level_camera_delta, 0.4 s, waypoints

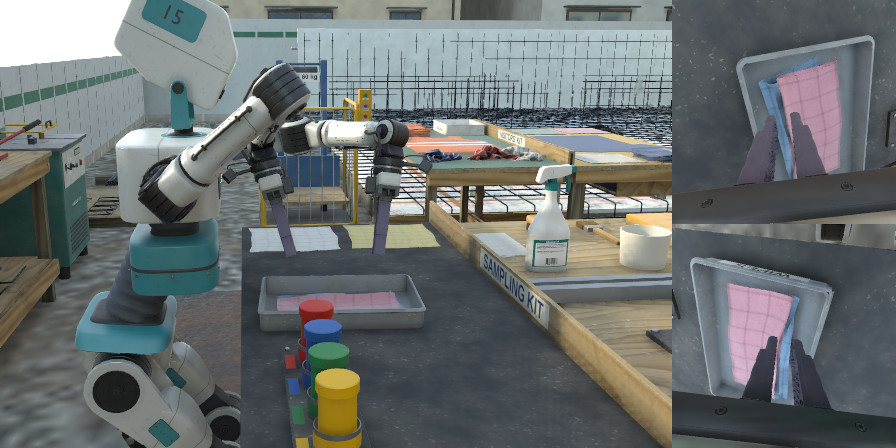R -100 443 1522, 28 93 -24, -5 26 96, 18. L 95 443 1533, -11 96 -27, 5 -26 -96, 18. Base. Camera 558, 0 24 97, 100 0 0

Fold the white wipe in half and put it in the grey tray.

R499473507506499501500 L498473510507499500500 B500500500
